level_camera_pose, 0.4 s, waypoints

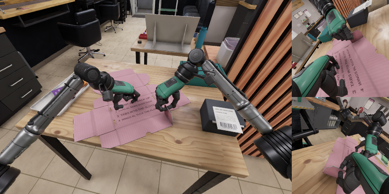R 86 391 329, 4 99 -13, -97 0 -26, 0, tips 17 38 105, 19 52 108, 7 45 62, -10 44 55, -22 42 50. L -71 406 366, 1 100 0, -83 1 -56, 21, tips 17 -21 106, 17 -72 108, 6 -43 74, -10 -40 66, -21 -39 59. Base. Head -6 34. Camera 433, 1 70 72, 100 -2 0
R522598332504599487403500474000t500500500i500500500m500500500r500500500l500500500 L482602341501600500417501444021t500500500i500500500m500500500r500500500l500500500 B500500500 E500500

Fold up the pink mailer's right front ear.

R520598332501599486401500487000t503507497i502492493m500500499 L482602341501600500417501444022t500500501m500501499r500500501l500499500 E502500
